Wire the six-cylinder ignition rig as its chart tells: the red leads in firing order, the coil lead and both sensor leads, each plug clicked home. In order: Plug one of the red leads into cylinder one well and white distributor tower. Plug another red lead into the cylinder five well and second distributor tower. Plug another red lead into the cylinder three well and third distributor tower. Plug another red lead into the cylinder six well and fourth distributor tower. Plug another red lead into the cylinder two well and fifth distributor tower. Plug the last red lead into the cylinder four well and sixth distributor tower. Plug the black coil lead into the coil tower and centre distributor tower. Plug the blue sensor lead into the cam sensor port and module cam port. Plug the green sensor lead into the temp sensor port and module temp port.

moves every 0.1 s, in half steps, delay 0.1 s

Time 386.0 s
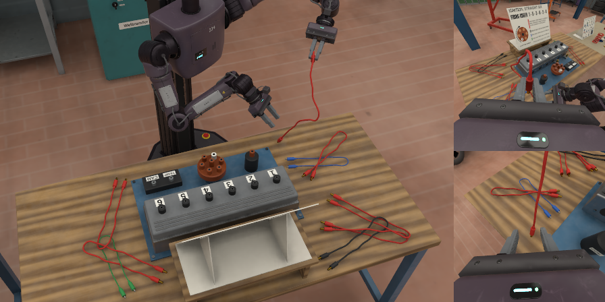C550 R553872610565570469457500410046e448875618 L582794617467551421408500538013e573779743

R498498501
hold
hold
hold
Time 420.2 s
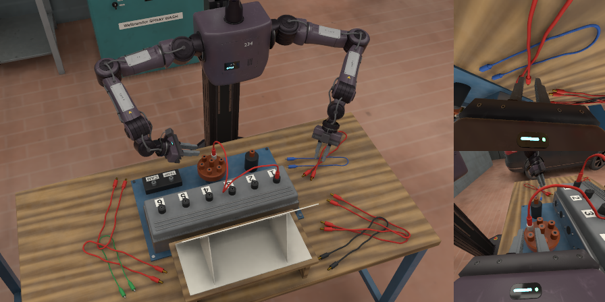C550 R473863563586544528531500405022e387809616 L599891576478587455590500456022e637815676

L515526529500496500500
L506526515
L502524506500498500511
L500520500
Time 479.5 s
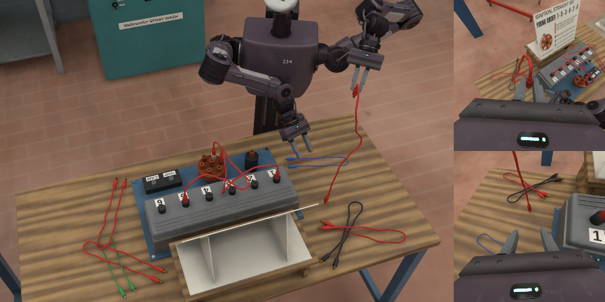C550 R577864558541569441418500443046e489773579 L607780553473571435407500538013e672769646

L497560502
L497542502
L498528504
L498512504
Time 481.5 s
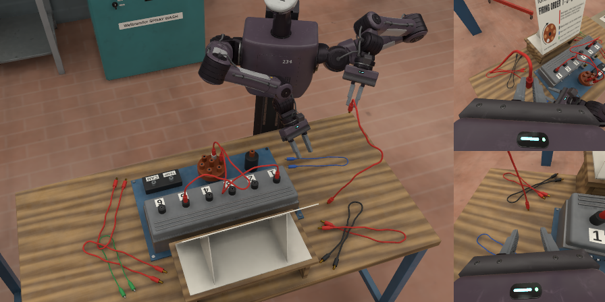C550 R577864558541569441418500443046e489773579 L607794553473571435407500538013e677776642

R504464495
R509440489 L498498504499500498500
R515422482500500503500
R524412471500498503500e496462525
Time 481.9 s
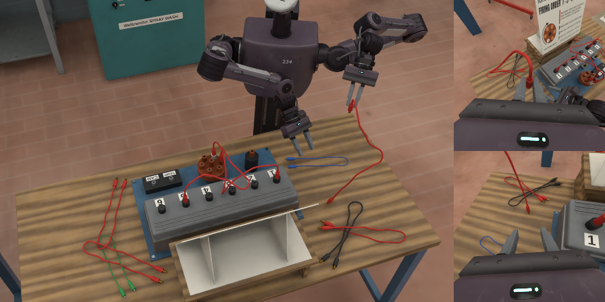C550 R580852555541570441418499443046e487768582 L607794553474571435407500538013e676776643

R533418460498496501500
R537454452497496502500
R539498448498498504500
R536548450500498503500
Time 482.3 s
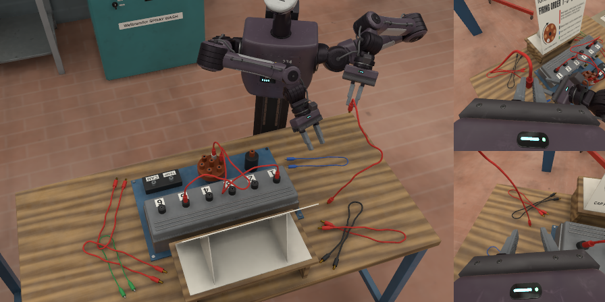C550 R587842546541570441419497441046e491765583 L607794553474571435407500538013e676776643

R532586458498498501500
R524610468497498500500e546560468
R517616476497498500500e544564472
R513608484498498501500e538562478
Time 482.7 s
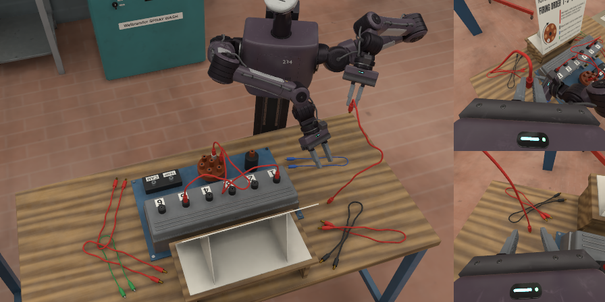C550 R594861536540570441420496440046e501777577 L607794553474571435407500538013e676776643

R509592489
R505566494
R500542497
R498520501
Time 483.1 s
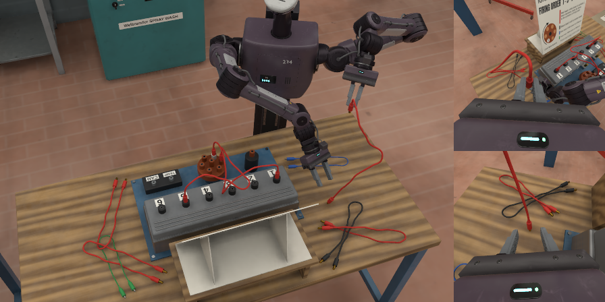C550 R596880533540570441421495440046e506787574 L607794553474571435407500538013e676776643

hold
hold
hold
hold
hold
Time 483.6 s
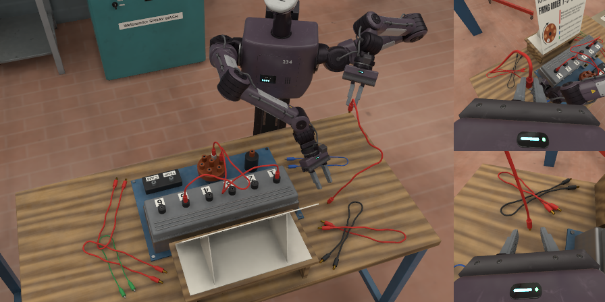C550 R596881533540570441421495440046e506787574 L607794553474571435407500538013e676776643

R502504496499498498500
R506512488499496498500e498524494
R511524480502494499500e496540491
R516530474502494496500e501542492
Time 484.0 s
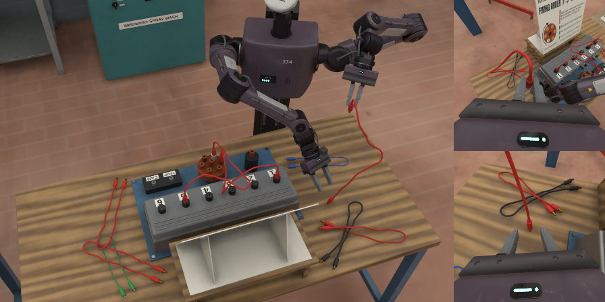C550 R598884531542570442422496437046e505792573 L607794553474571435407500538013e676776643

R516530474500496497500e505544494
R517526479e502550496
R515522482500498500500e504540499
R511518485e509534499
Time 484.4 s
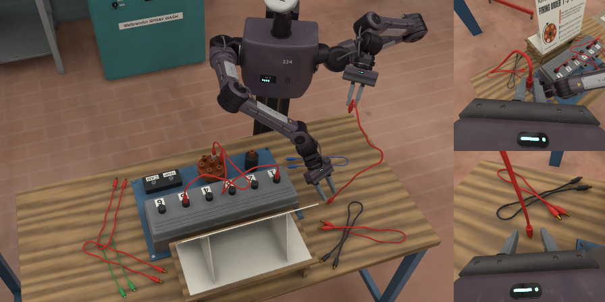C550 R602891524544570444424497435046e506801572 L607794553474571435407500538013e676776643

R508514490e504532499
R504508495e500524497
hold
hold
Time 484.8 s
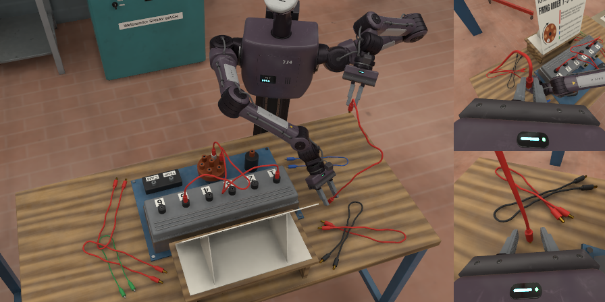C550 R603893523544570444424497435046e506806572 L607794553474571435407500538013e676776643

R500500503
R500498503499500498460
R500498503500500500460
R498498501500500500460
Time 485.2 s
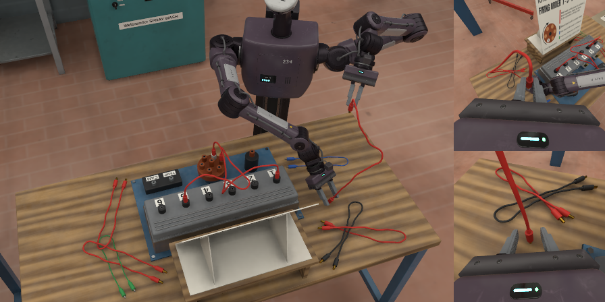C550 R603893523544570444424497435046e506806572 L607794553474571435407500538013e676776643

hold
R497498502500500500468
hold
hold
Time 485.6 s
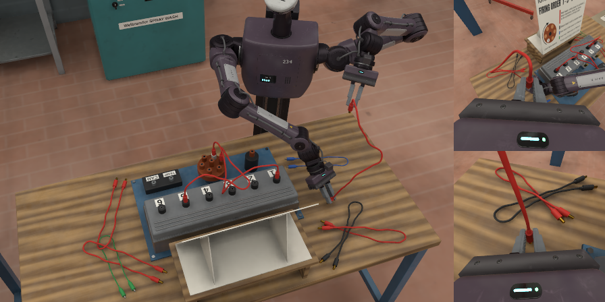C550 R603893523545570444424497435014e506806572 L607794553474571435407500538013e676776643

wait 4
R500488503
R498476501
R497458502
R491442504499502498500
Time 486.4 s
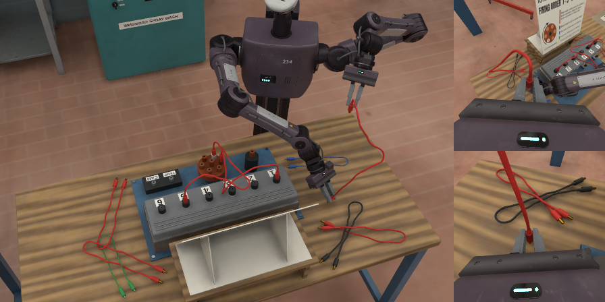C550 R603890523545570444424497435014e505803571 L607794553474571435407500538013e676776643

R481422504499506498500
R469408505499508498500
R455398505498510497500
R442394508498512497500
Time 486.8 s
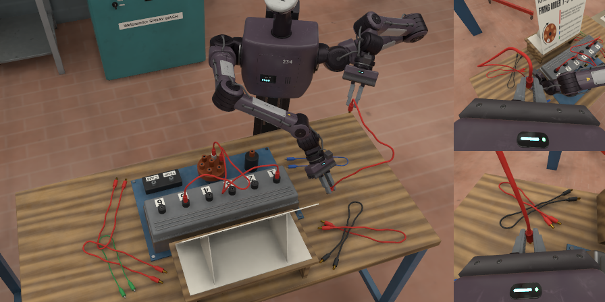C550 R598872524543569441421497439014e496793572 L607794553474571435407500538013e676776643

R435392511500510497500e443442516
R432396514503508500500e438438524 L497500502
R425402518505504504500e435444529 L492502496499504506500
R420406522509502506500e431448534 L482506485499510513500
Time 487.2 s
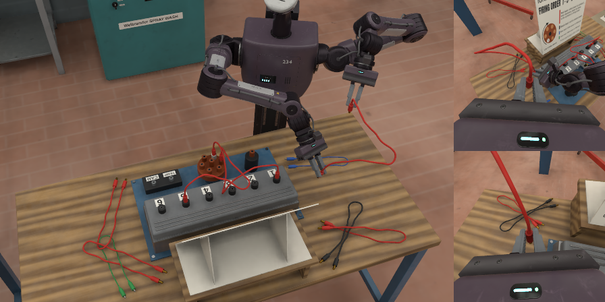C550 R582846527540569439417499444014e482780577 L606794552472571435408499539013e677777642

R417408521511498505500 L472512471499518523500
R416410522511494505500 L463518458500526532500
R414412521508490504500 L451520447499534537500
R416414520504488502500 L444520441499536540500
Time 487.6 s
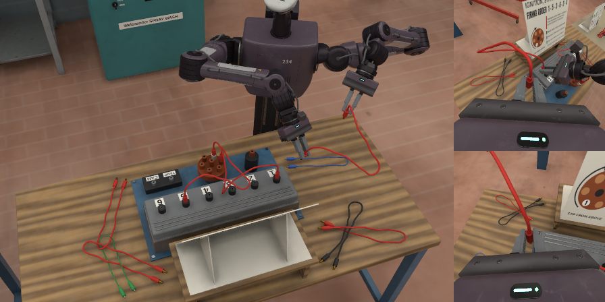C550 R566829531539574445419500442014e464772587 L600797545449563442417482553013e682794628

R425430518502488499500 L446516447497532534500
R437448518502488499500 L453512457498528526500e496468505
R442456518500486500500 L459508465498524521500e495430518
R444462517500486500500 L455508468497524519500e484422494
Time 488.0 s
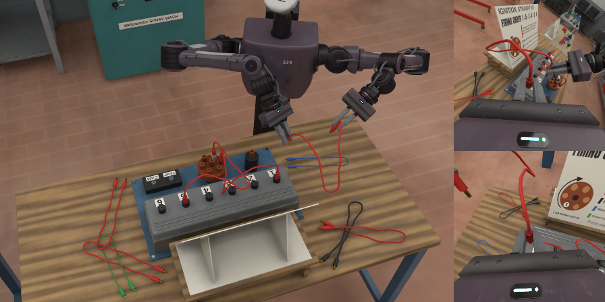C550 R551815534544574450424500434014e450772597 L589801533424548457438465570013e682793624

R444470515500486500500 L451508468496524515500
R444476515502486499500 L448512471498524514500
R440480515502486499500e461512542 L446512472498524514500
R433484520499484498500 L439512472496526512500
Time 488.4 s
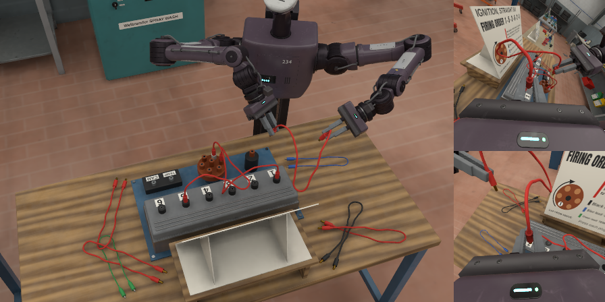C550 R538809537549574455432501427014e440775606 L579804525412538471456460580013e676780615

R422490525498482497500 L426512474495528511500
R412498527497480495500 L413516473494530509500
R400510528493478490500 L398520473493534505500
R394520530490476482500 L386526477492536503500
